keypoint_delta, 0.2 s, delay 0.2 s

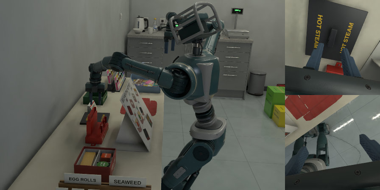R 188 379 2143, 0 100 0, 41 0 91, 110. L -255 667 1896, 0 100 -1, 100 0 -1, 38. Base. Camera 774, 1 31 95, 100 -4 0

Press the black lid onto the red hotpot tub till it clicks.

R500500500 L500568498500501504500501504 B500500500
